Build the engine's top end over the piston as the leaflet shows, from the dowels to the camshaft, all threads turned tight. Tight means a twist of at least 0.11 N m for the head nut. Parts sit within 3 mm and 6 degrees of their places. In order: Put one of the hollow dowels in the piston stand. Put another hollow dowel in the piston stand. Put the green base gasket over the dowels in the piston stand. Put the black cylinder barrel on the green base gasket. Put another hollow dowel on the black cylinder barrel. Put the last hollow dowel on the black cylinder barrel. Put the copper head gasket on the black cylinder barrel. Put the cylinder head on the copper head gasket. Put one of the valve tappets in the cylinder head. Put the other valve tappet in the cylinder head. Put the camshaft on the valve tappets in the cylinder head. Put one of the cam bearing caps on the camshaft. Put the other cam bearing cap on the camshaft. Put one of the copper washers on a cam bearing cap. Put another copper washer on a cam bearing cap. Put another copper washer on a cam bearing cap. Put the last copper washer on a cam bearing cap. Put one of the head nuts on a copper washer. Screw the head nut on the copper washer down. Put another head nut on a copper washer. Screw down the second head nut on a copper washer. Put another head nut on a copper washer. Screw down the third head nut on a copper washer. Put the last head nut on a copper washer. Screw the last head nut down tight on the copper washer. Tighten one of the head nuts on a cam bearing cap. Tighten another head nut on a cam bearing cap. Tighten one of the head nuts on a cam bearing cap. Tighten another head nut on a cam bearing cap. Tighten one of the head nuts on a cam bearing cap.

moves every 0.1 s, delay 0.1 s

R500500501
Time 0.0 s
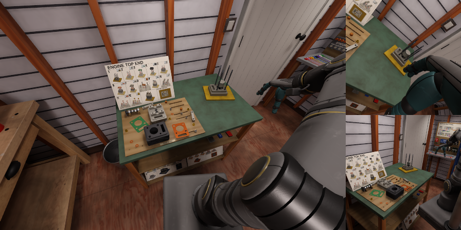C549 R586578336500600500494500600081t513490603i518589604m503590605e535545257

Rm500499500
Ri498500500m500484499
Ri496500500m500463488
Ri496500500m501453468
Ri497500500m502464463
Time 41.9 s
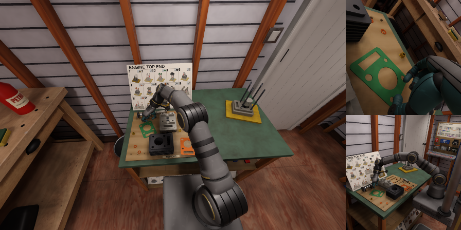C549 R462653370498600500410498456016t514519590i514559591m505537562e513580316

hold
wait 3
R502498500
hold
hold
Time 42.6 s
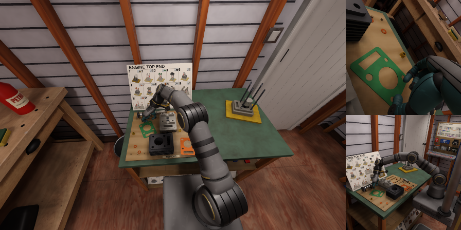C549 R462653370498600500410498456016t514519590i514559591m505537562e513580316

hold
R504505495
R506511490500500499500
R508516487e499491493
R508517487500501499500e498493495
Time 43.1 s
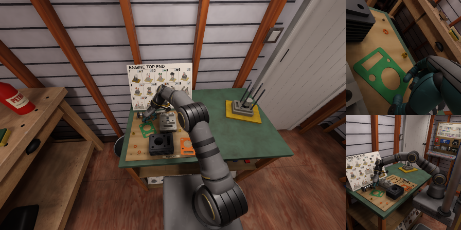C549 R469654371498600500411498454016t514519590i514559591m505537562e520579319

R506516491e499497497
R504514495
R502512499
R501509500
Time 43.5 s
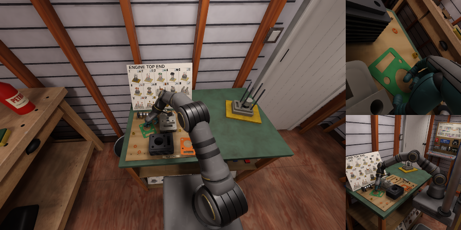C549 R465660365499600500410499457016t514519590i514559591m505537562e513577315

R500505500
R500502500
hold
Ri500501501
hold
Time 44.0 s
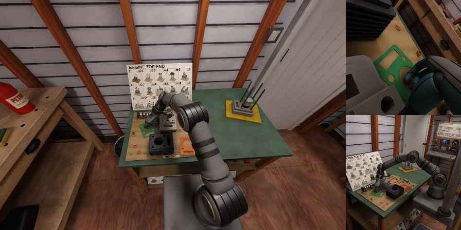C549 R465662365499600500410499457016t514519590i514558591m505537562e513578315

hold
Rt501500500
Rt501503500i500498501
Rt501505500i500496500
R501501500i500495500
Rt500503500i500495500
Rt500502500i501495500
Rt500502500i501496501
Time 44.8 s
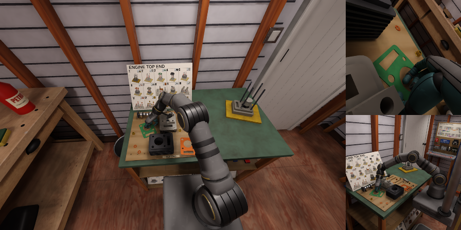C549 R465662365499600500410499457009t515524590i515554591m505537562e513578315

Rt500501500
Rt500500499i500499499
Rt500502498i500497498m500500497
Rt500503498
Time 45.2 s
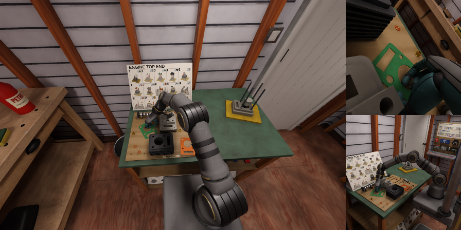C549 R465662365499600500410499457007t515524590i515551591m505537562e513578315

Rt500504499i500496499
Rm500500497
hold
Rm500500497
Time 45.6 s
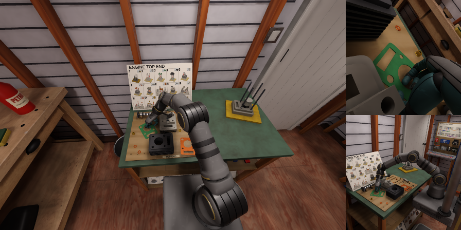C549 R465662365499600500410499457007t515525590i515551591m505537559e513578315

hold
Rm500500497
R501499500
R501496500
R501493501t501504498i501495498m500501498
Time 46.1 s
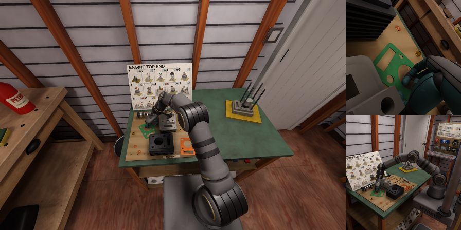C549 R465662365499600500410499457007t514525590i515551591m505537555e513578315

R501490501t501504499
R501488500t500502499i500497499m500501500
R501482500m500500502
R500475500m500499503
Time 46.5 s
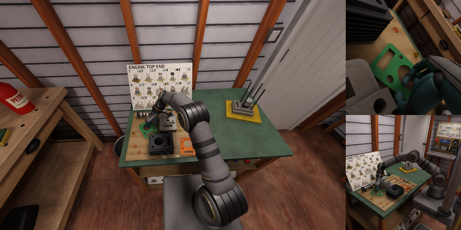C549 R465659365499600500410499457007t515525591i515551592m505538553e513577315

R500465500
R500459500
R501461500
R501469500
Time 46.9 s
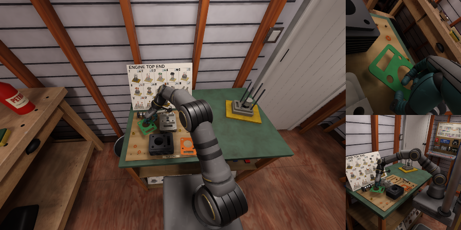C549 R465649365499600500410499457006t515525590i515551592m505537556e514573312

R501482500
hold
hold
hold
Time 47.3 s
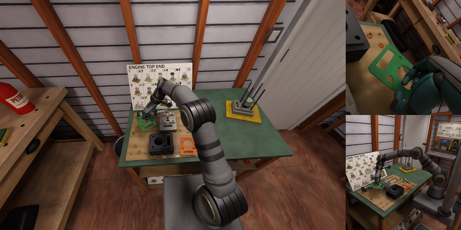C549 R465641365499600500410499457006t515525590i515551592m505537556e515570310

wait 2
B500498500
B500491500
B500482500
R503499500500500500500 B500471500
